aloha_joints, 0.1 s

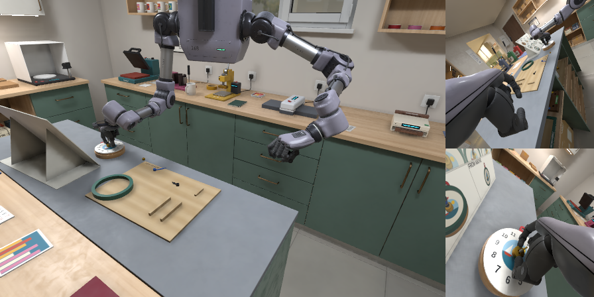R joints -1 5 93 -28 -110 113, 336 -407 918, 0 0 -100, -49 -87 0, 9, tips 15 29 108, 22 62 110, 5 45 62, -12 43 56, -28 40 51. L joints -17 67 103 120 -53 -78, 380 381 1023, 14 -31 -94, -40 85 -34, 10, tips 15 -29 108, 22 -64 109, 5 -44 74, -11 -40 66, -27 -38 59. Torso joints 775. Base. Camera 1157 434 1453, -84 -28 -46, -33 94 2
[-0.302, 1.164, 1.805, 2.099, -0.916, -1.369, 0.10, 0.015, -0.029, 0.108, 0.022, -0.064, 0.109, 0.005, -0.044, 0.074, -0.011, -0.040, 0.066, -0.027, -0.038, 0.059, -0.015, 0.093, 1.631, -0.496, -1.912, 1.977, 0.10, 0.015, 0.029, 0.108, 0.022, 0.062, 0.110, 0.005, 0.045, 0.062, -0.012, 0.043, 0.056, -0.028, 0.040, 0.051, 0.775, 0.000, 0.000, 0.000]

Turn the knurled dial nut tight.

[-0.304, 1.167, 1.805, 2.102, -0.915, -1.370, 0.10, 0.015, -0.029, 0.108, 0.022, -0.063, 0.109, 0.005, -0.044, 0.074, -0.011, -0.039, 0.066, -0.027, -0.038, 0.059, -0.058, 0.086, 1.668, -0.531, -1.830, 1.862, 0.10, 0.015, 0.029, 0.107, 0.022, 0.063, 0.110, 0.005, 0.045, 0.063, -0.012, 0.042, 0.056, -0.027, 0.040, 0.051, 0.775, 0.000, 0.000, 0.000]
